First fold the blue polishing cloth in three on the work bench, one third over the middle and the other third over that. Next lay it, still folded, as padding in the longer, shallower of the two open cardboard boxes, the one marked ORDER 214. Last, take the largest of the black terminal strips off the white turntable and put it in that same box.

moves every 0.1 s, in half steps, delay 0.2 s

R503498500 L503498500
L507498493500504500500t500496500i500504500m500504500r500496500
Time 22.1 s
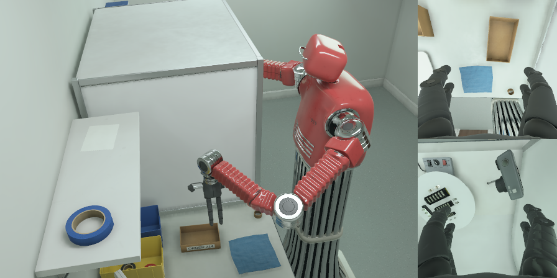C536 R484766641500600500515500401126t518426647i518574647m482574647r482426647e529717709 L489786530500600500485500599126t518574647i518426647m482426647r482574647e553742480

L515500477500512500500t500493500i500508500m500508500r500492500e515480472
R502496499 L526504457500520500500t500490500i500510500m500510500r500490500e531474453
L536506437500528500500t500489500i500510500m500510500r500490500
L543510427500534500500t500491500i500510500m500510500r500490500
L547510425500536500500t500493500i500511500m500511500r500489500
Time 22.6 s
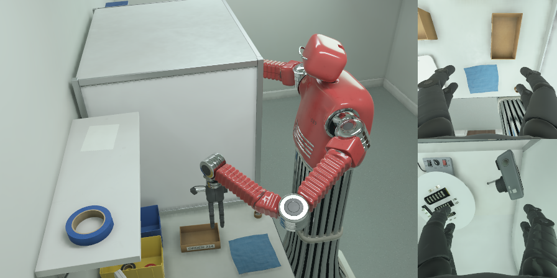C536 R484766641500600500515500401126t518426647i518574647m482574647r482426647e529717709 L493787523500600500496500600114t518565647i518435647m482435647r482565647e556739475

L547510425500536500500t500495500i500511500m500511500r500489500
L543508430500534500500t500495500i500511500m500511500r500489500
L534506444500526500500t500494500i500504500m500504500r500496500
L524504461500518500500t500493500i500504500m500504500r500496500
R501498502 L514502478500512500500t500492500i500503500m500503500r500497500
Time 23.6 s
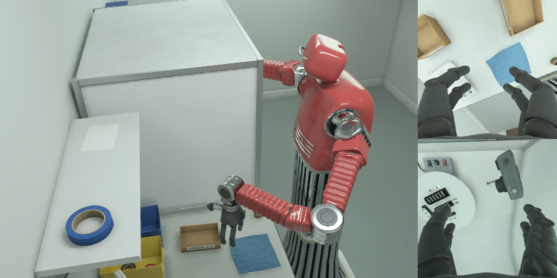C536 R485766641500600500515500401126t518426647i518574647m482574647r482426647e529717709 L507791500500600500535500594062t518544647i518466646m482466646r482534646e578735458

L502496499
L503494500
hold
hold
L502498499
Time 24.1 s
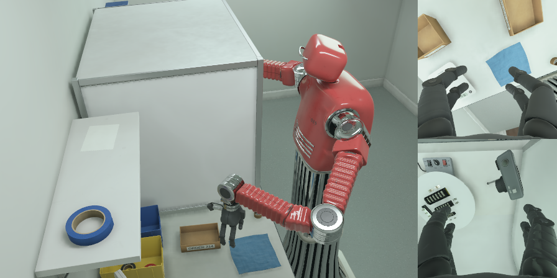C536 R485766641500600500515500401126t518426647i518574647m482574647r482426647e529717709 L507791500500600500534500594074t518546647i518455647m482455647r482545647e578734458

hold
L502498503502498499500
L503500510504496499500
L503502518508494501500
L504504522511490502500e503498498
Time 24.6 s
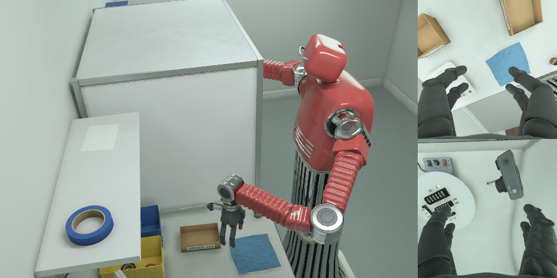C536 R485766641500600500515500401126t518426647i518574647m482574647r482426647e529717709 L507791500500600501533499594074t518546647i518455647m482455647r482545647e578734458

L504506526513488501500e505498496
L505506534517484500500e503498498
L505508541522480499500e505498496
L504506546524478500500e506496495
L506504550528474497500e508500497
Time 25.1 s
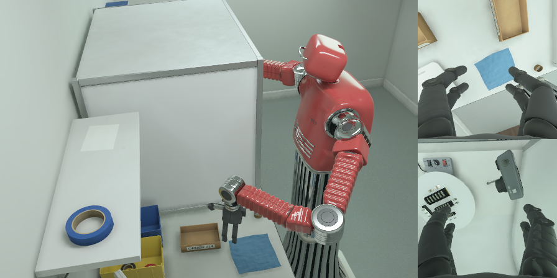C536 R485766641500600500515500401126t518426647i518574647m482574647r482426647e529717709 L508793508499599513522487597074t518546647i518455647m482455647r482545647e578735457

L507502554531470495500e509500496
L506500557533468494500e511500495
L506496560535464490500e511500495
L506492563537458486500e509500496
L506488563540454484500e511496495
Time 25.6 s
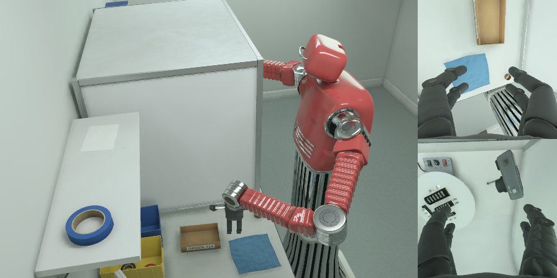C536 R485766641500600500515500401126t518426647i518574647m482574647r482426647e529717709 L509794523496592539495461592074t518546647i518455647m482455647r482545647e580734456

L502484560542452480500e513496493
L498480556544448476500e511498495
L495476551545444470500e513498493
L490474544547442466500e513498493
L485474538549440462500e513496493
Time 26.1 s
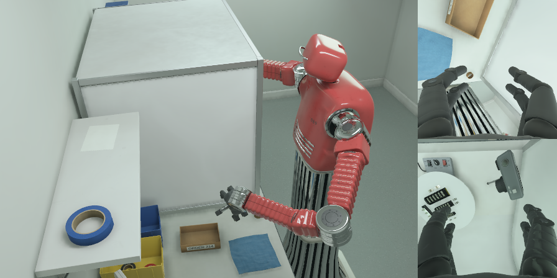C536 R485766641500600500515500401126t518426647i518574647m482574647r482426647e529717709 L508790540487573567449437558074t518546647i518455647m482455647r482545647e583734455

L480474527550436459500e514498495
L472474515550434457500e514500495
L466476507552434455500e509500496
L457478499550436457500e503496498
L449482487552434455500e497494500
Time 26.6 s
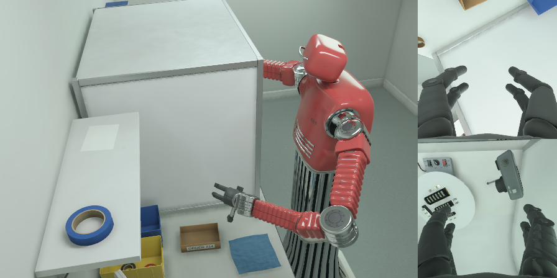C536 R485766641500600500515500401126t518426647i518574647m482574647r482426647e529716709 L502783548465547581412454488074t518546647i518455647m482455647r482545647e586733454

L448490479550434457500e494496502
L447498471546436457500
L452502468544438458500
L461508466543440457500
L472516468543442454500
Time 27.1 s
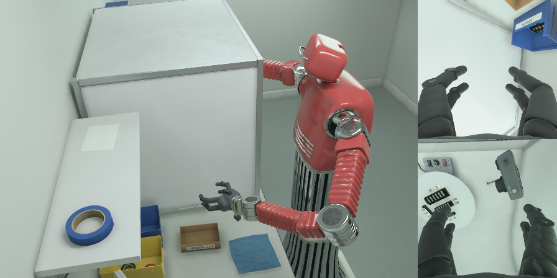C536 R485766641500600500515500401126t518426647i518574647m482574647r482426647e529716709 L487780543434533567431509428074t518546647i518455647m482455647r482545647e585731454

L481524470544442451500
L492534469543444450500
L503538470539446452500
L515544472537446452500
L524548475533446449500
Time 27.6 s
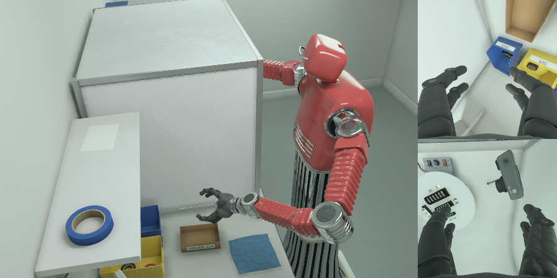C536 R484766641500600500515500401126t518426647i518574647m482574647r482426647e529716709 L480788533421544542491560420074t518546647i518455647m482455647r482545647e581730455

L532552477528448450500
L542552480525452452500
L549550482521454453500e490496503
L556546485518454453500e486496505
L561542488514456455500e488494504
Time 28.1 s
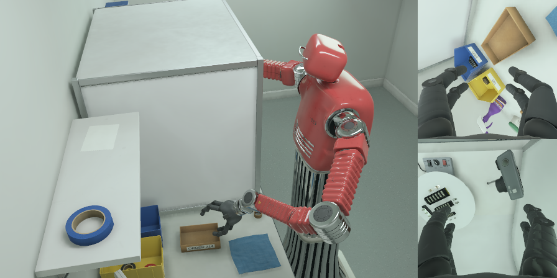C536 R484766641500600500515500401126t518426647i518574647m482574647r482426647e529716709 L489803526432570521554568450074t518546647i518455647m482455647r482545647e579731456

L566538492511460457500
L567532494508464460500
L567528494506466461500e491498504
L565522495503468463500e489498505
L564516496500472466500e491498504
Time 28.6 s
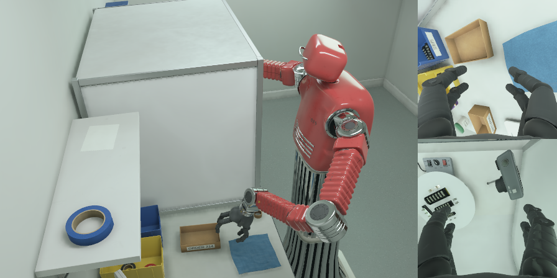C536 R485766641500600500515500401126t518426647i518574647m482574647r482426647e529717709 L506814523458590509589543485074t518546647i518455647m482455647r482545647e577730457

L560512498499476468500e492498503
L556508499500478473500e494496502
L552506500500480476500
L544502500499484478500
L537500500499488481500
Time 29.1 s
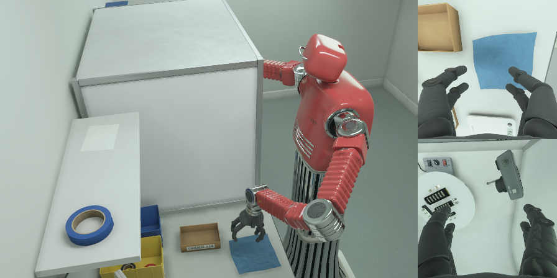C536 R485766641500600500515500401126t518426647i518574647m482574647r482426647e529717709 L523819522484599503598515509074t518546647i518455647m482455647r482545647e575729457

L532498499498490484500
L524498500497492490500
L516498501498494494500
L510498500499498496500
hold
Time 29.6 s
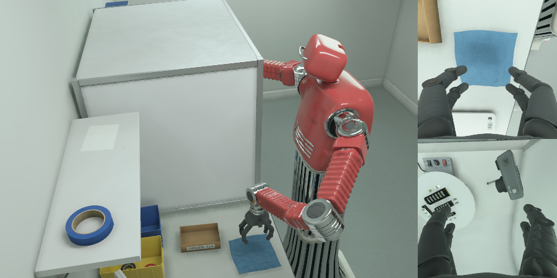C536 R485766641500600500515500401126t518426647i518574647m482574647r482426647e529717709 L532819522498600500598501519074t518546647i518455647m482455647r482545647e575730458

hold
L500516500
L498536501t500497500i500504500m500504500r500496500e490514510
L500556503500502500500t500493500i500507500m500507500r500493500e486522515
L500566503500504500500t500490500i500511500m500511500r500489500e486530518
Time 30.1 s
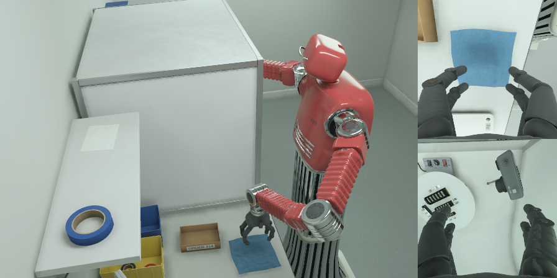C536 R485766641500600500515500401126t518426647i518574647m482574647r482426647e529717709 L533822522500600500598500519074t518546647i518455647m482455647r482545647e574730458

L501566502500504500500t500489500i500512500m500512500r500488500
L501558502t500489500i500511500m500511500r500489500
L501544502498502501500t500495499i500507499m500507499r500493499
L501532502t500484496i500522494m500522494r500478494
L502524499t500497500i500502500m500502500r500498500
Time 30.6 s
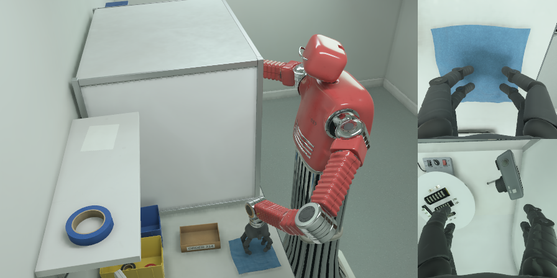C536 R485766641500600500515500401126t518426647i518574647m482574647r482426647e529717709 L532839522501600500599499517046t518531647i518469647m482469647r482531647e571738462

L502518499t500491498i500510498m500510498r500490498
Lt500505502i500491503m500491503r500509503
Lt500505502
Lt500507502i500490502m500491502r500509502
L502504499t500507502i500491502m500491502r500508502
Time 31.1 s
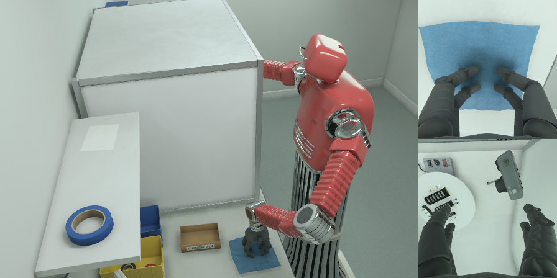C536 R485766641500600500515500401126t518426647i518574647m482574647r482426647e529717709 L532844522500600500599500516028t518523645i518478645m482478645r482522645e570741464

Lt500507501i500491501r500508501
L507504500t500507501m500492501r500508501
L523504501500504500500t500507501i500492501m500492501r500508501
L540502504500506500500t500506501r500507501
L551502505500508500500i500495501m500494501
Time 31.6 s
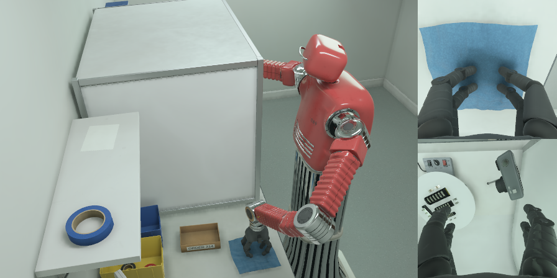C536 R485766641500600500515500401126t518426647i518574647m482574647r482426647e529717709 L533843522500600499599500516039t518528646i518472646m482473646r482527646e571741464

L545502504500508500500t500498500i500503500m500503500r500498500
L528502502t500492498i500512498m500512498r500489498
Lt500486496i500520495m500521494r500481495
Lt500486496i500520494m500520494r500481494
Lt500492499i500511498m500510498r500490498
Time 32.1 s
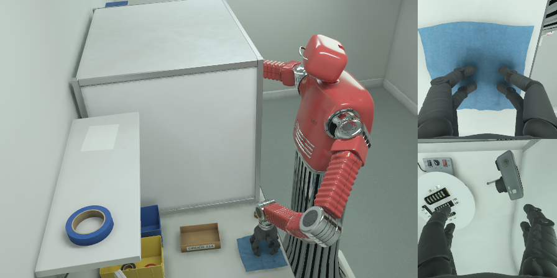C536 R485766641500600500515500401126t518426647i518574647m482574647r482426647e529717709 L542844523499600500599501510029t518522645i518478645m482479645r482521645e575741462

Lt500498501i500502501m500501501r500498501
Lt500501502i500497503m500497503r500503503
Li500496503m500497503r500503503
Lt500501502m500497502r500503502
Li500497501
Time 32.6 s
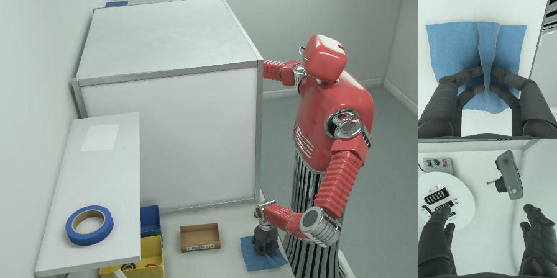C536 R485766641500600500515500401126t518426647i518574647m482574647r482426647e529717709 L542844523500600500599500510012t518515644i518486644m482487644r482512644e575742462

Li500498501m500498501r500502501
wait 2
Li500499501
Lt500502501
Lt500506501i500494501m500495501r500506501
L503498500t500514501i500487501m500487501r500514501
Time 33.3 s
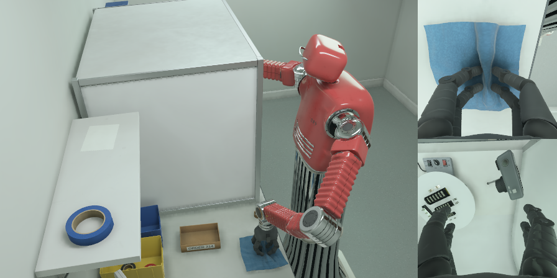C536 R485766641500600500515500401126t518426647i518574647m482574647r482426647e529717709 L541844523500600500599500510014t518515645i518484646m482485646r482515645e575741462

Lt500519501i500482501m500482501r500519501
Lt500517500i500484500m500483500r500517500
Lt500512500i500486500m500485500r500514500
Li500489500m500489500r500511500
Lt500501500m500492500r500509500
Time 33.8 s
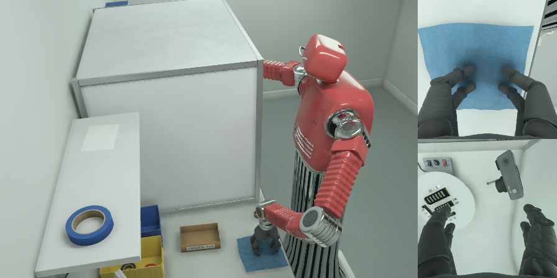C536 R485766641500600500515500401126t518426647i518574647m482574647r482426647e529717709 L542843523500600500599500510049t518534646i518469646m482468646r482531646e575741462

Li500498500m500498500r500502500
Lt500493499i500510499m500510499r500490499
Lt500487498i500521497m500522497r500479497
Lt500481496i500530493m500530493r500470493
L500498500i500521495m500522495r500479495
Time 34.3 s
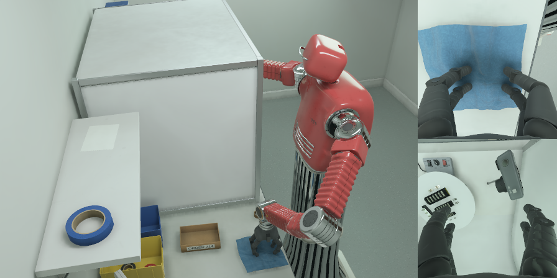C536 R485766641500600500515500401126t518426647i518574647m482574647r482426647e529717709 L542844523500600500599500510051t518534646i518467646m482465646r482533646e575741462

Lt500506502i500489503m500490503r500511503e494494502
Lt500515503i500477505m500478505r500523505
Lt500515503r500522505
hold
Lt500504501i500493501m500493501r500506501
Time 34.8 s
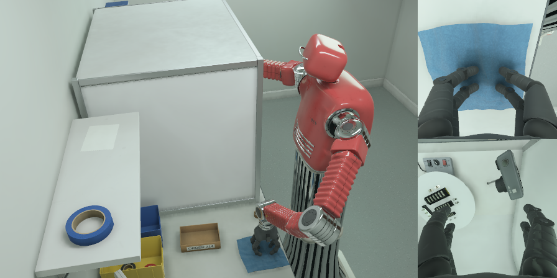C536 R485766641500600500515500401126t518426647i518574647m482574647r482426647e529716709 L541844523500600500599500510041t518530646i518473646m482473646r482527646e574741462

Lt500501501r500506501
Li500496501
Lr500505501
L507500500500502500500t500501499r500505500
L517500503500506500500m500498500
L528500505500508500500m500499500
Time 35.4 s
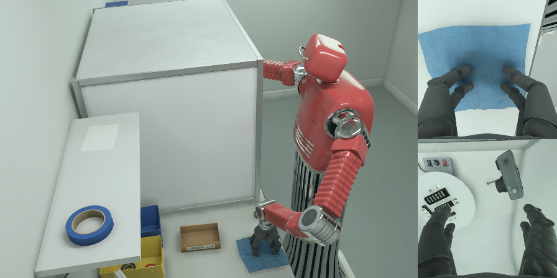C536 R485766641500600500515500401126t518426647i518574647m482574647r482426647e529717709 L541843523500600500599500510054t518534647i518465647m482465647r482534647e574740462

L533500505500510500500
L532500504499510498500m500501500
L531500505500510497500i500501500r500501501
L525500504502508499500t500499501i500502500r500499501
L516500501500506500500r500497500
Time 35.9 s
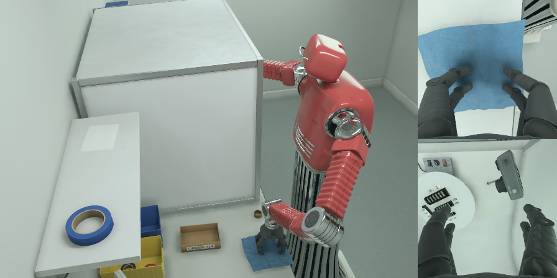C536 R485766641500600500515500401126t518426647i518574647m482574647r482426647e529717709 L548843524500600499600500502057t518536646i518462647m482464647r482538646e576741461

L507500500i500503500m500502500
Lm500501500
Lr500499500
hold
Lr500499500
Lt500502499i500499499m500499499r500501500
L502500499500506500500
L502500499500510500500t500502500m500498500r500502500
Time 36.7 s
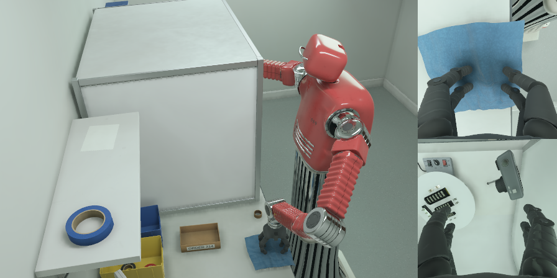C536 R485766641500600500515500401126t518426647i518574647m482574647r482426647e529717709 L551843525500600500600500499054t518535647i518465647m482465647r482535647e577741460

L502500499500510500500i500499500
L502496499500504500500
L500486500500492503500r500502500
L500472500500480503500r500501500
L502460499499470506500
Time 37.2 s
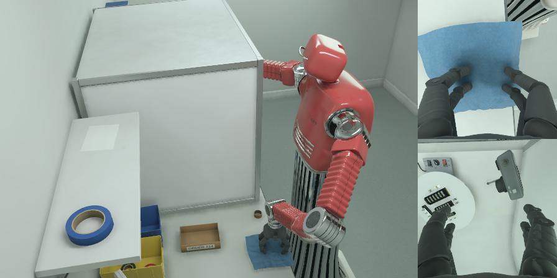C536 R485766641500600500515500401126t518426647i518574647m482574647r482426647e529717709 L551843525500600500600500494057t518537647i518463646m482463647r482537647e577741460

L510462500499470513500
L534478503497482527500e538504485
L555494507495494538500
L560498511493498542500
L556502509495498541500
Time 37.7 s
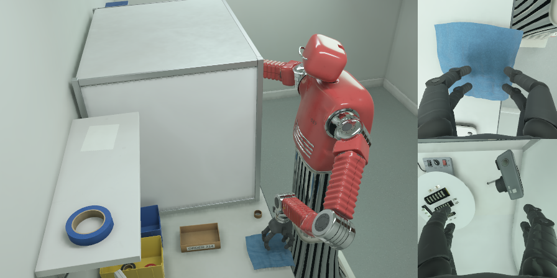C536 R484766641500600500515500401126t518426647i518574647m482574647r482426647e529717709 L555836525485599497598515514057t518537647i518463646m482463647r482537646e583740457

L546512509495500538500
L533524505497502530500
L518534504497502520500e509534516
L506542501498500511500
L500540500499500506500
